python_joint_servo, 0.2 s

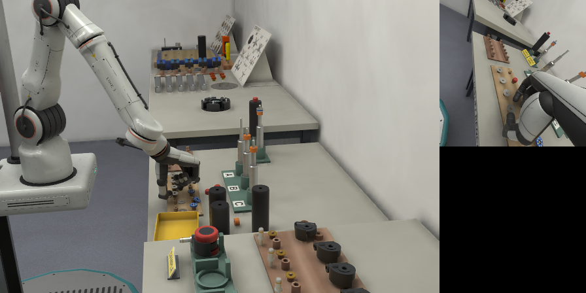R joints 31 13 136 -103 -51 61, 450 -65 16, 2 3 -100, 66 75 3, 18, tips 24 39 154, 24 95 156, 9 62 105, -14 57 94, -30 56 84. Torso joints 397. Base. Camera 425 -1483 701, 11 93 -35, 99 -13 -3
arm.servo_j([0.536, 0.227, 2.367, -1.803, -0.890, 1.072])
arm.gripper.move(0.018)
arm.move_thumb(0.024, 0.039, 0.154)
arm.move_index(0.024, 0.095, 0.156)
arm.move_middle(0.009, 0.062, 0.105)
arm.move_ring(-0.014, 0.057, 0.094)
arm.move_little(-0.030, 0.056, 0.084)
torso.move(0.397)
base.move(0.000, 0.000, 0.000)

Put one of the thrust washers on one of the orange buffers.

arm.servo_j([0.536, 0.225, 2.369, -1.803, -0.890, 1.071])
arm.gripper.move(0.014)
arm.move_thumb(0.024, 0.044, 0.154)
arm.move_index(0.024, 0.092, 0.156)
